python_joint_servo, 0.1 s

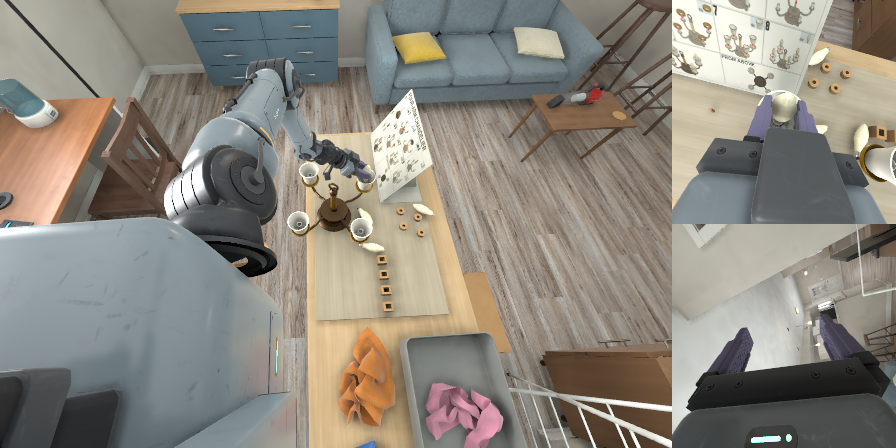R joints -20 138 -18 126 57 -50 27, 579 -396 1560, 98 -5 18, 18 24 -95, 94. L joints 35 80 -118 69 43 3 103, 338 681 1001, 77 4 -64, 5 -100 -1, 33. Torso joints 688. Base. Head 85 63. Camera 166 62 1800, 4 44 -89, 100 -9 0
right.servo_j([-0.342, 2.416, -0.309, 2.204, 0.990, -0.871, 0.463])
right.gripper.move(0.094)
left.servo_j([0.611, 1.393, -2.068, 1.202, 0.748, 0.052, 1.802])
left.gripper.move(0.033)
torso.move(0.688)
base.move(0.000, 0.000, 0.000)
head.move(1.483, 1.108)

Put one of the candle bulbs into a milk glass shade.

left.servo_j([0.606, 1.389, -2.068, 1.198, 0.752, 0.050, 1.804])
left.gripper.move(0.029)
head.move(1.481, 1.108)
